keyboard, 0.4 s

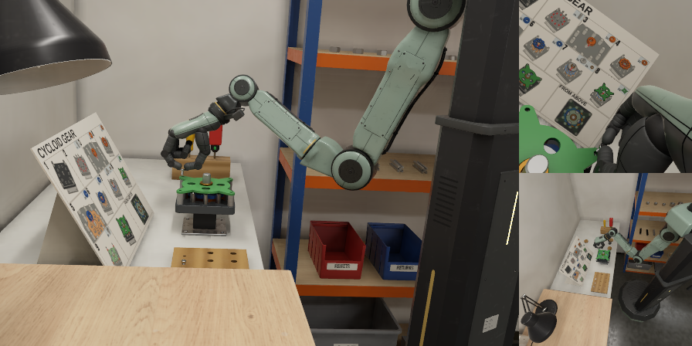R -177 357 1309, -13 99 -8, -99 -13 -9, 0, tips 22 43 129, 25 66 131, 8 52 82, -13 50 74. Base. Camera 487, 2 26 97, 100 -7 0

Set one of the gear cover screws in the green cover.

> a1 f9 k1 j1
